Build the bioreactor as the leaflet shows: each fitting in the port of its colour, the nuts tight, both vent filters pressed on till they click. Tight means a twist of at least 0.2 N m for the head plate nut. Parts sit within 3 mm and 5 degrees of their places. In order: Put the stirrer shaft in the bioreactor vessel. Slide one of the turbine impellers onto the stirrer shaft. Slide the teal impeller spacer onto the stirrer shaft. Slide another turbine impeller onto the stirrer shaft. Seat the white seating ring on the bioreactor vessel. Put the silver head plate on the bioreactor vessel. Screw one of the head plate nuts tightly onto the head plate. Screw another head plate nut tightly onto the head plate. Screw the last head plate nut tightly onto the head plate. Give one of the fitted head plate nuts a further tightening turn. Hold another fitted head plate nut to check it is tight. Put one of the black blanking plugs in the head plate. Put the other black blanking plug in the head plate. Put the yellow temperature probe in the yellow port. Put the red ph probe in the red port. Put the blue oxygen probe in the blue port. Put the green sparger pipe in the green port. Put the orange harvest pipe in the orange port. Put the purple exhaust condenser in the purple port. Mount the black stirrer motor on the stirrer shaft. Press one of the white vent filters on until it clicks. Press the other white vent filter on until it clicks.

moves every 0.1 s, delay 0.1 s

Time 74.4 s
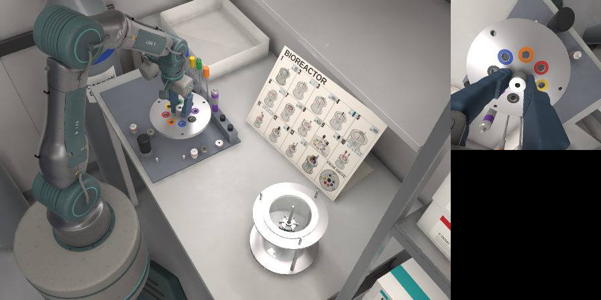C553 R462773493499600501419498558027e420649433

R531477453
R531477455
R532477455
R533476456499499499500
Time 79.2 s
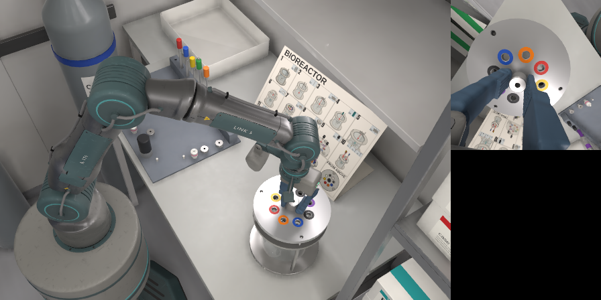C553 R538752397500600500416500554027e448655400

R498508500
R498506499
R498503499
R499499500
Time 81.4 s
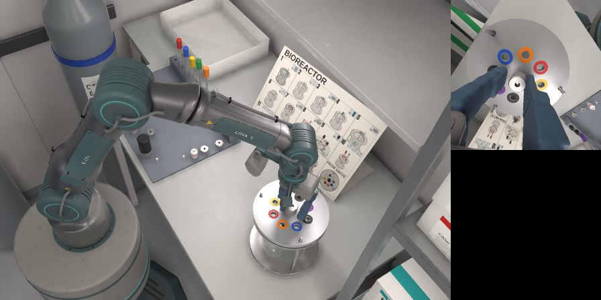C553 R538757397500600500416500554035e450656400

R497483501
R494479505
R491483513500501500500
R484490528500502500500
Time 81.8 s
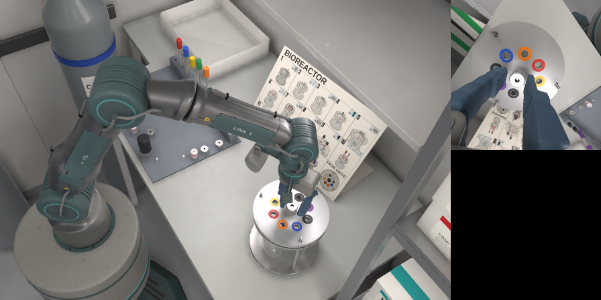C553 R537753398500600500416500554035e448655400

R476498542500504500500
R469504554500506500500
R467508559500508500500
R467511561501508500500
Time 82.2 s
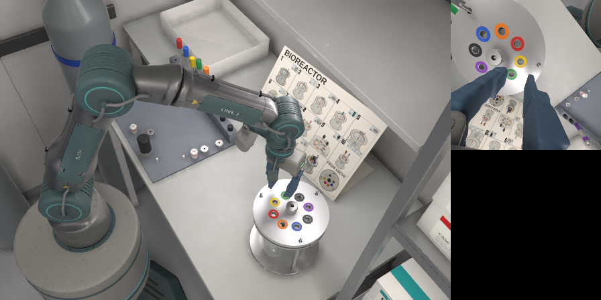C553 R529751413500600500419500558035e441651406

R467514560501508500500
R465519557501508500500
R464524555501508500500
R462529552501508500500
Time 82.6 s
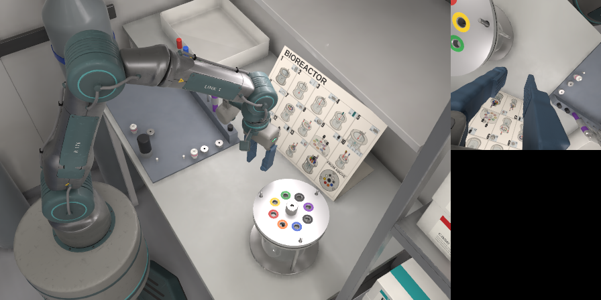C553 R517757437500600499426501567035e435649413

R461533549501508500500
R461536546501508500500
R461538543501508500500
R460541541501508501500
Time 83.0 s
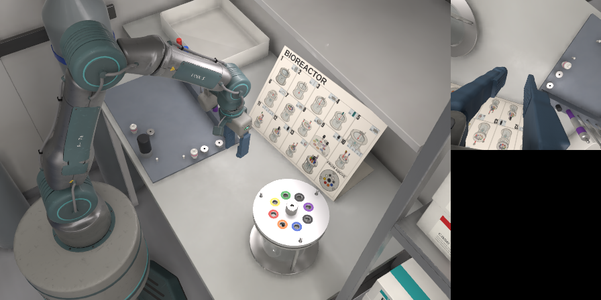C553 R502771458501600499434501575035e434650421

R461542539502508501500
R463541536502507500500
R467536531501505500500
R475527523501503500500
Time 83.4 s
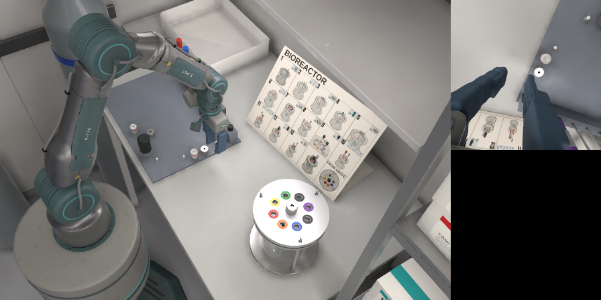C553 R487787474500600499443501582035e436654432

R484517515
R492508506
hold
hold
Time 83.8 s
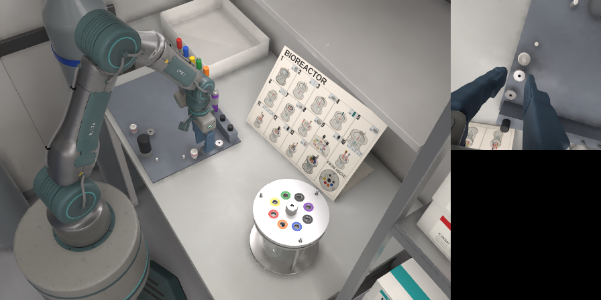C553 R480796481500600500445501584035e437657439

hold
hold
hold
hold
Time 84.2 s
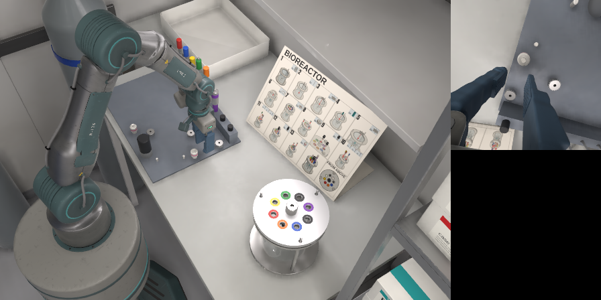C553 R480796481500600500445500583035e437657439

R494496508500495500500
R488494518500489500500
R478496529500480500500
R471499534500474500500
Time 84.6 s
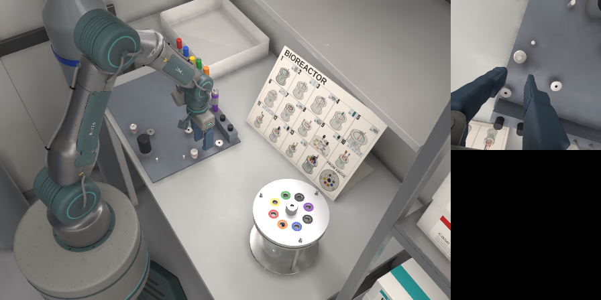C553 R478795484500600500439500579035e435657440

R472501530500477500500
R479502521500485500500
R490501509501493501500
R497499503501497501500
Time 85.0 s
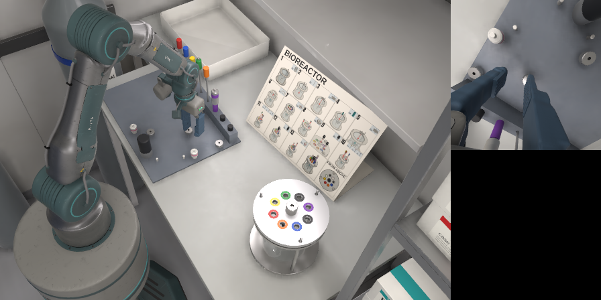C553 R468795496501600499419501558035e431658446

R500498499
hold
hold
R497497500500496500500
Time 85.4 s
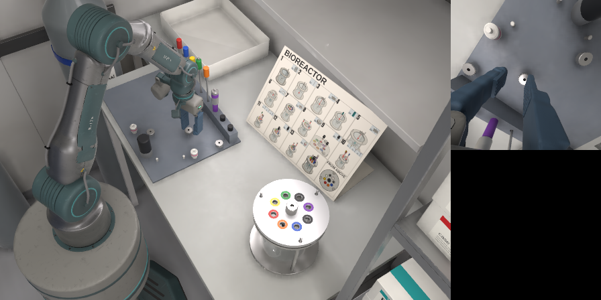C553 R467796497500600500417500556035e431658447

R495496501500491500500
R494495503500487500500
R494497505500486500500
R495500505500487500500
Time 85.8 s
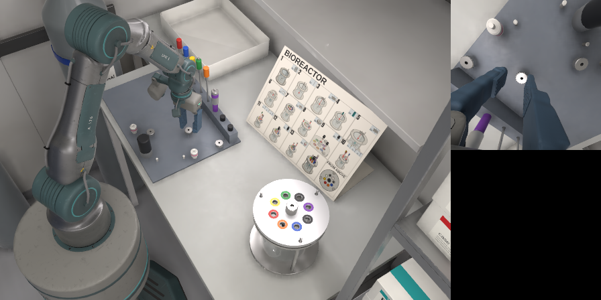C553 R465794498500600500411500545035e430658447

R497503503500489500500
R499503501
hold
hold
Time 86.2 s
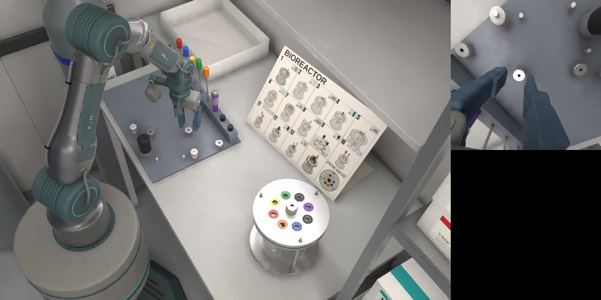C553 R464796499500600500406500533035e430659448

hold
hold
hold
R500499498
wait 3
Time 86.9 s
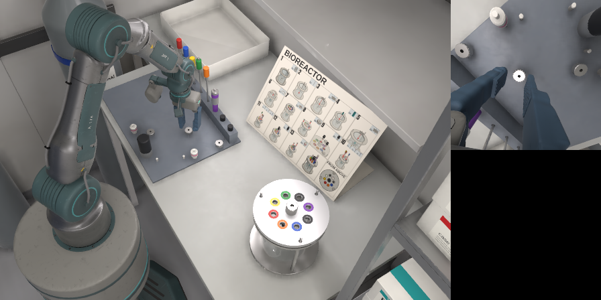C553 R465796499500600500406500534035e430659448

R499508500
R499517500500499500500
R499521499
R500517499
R499509499
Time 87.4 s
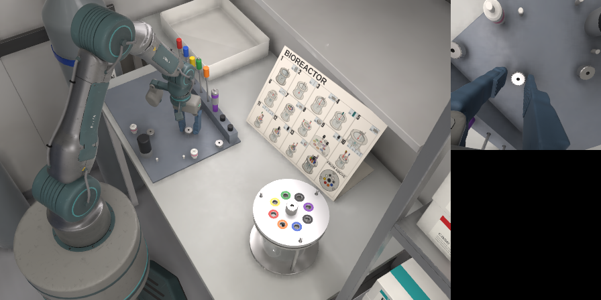C553 R465801499500600500406500533035e432661451

hold
R499499499
hold
hold
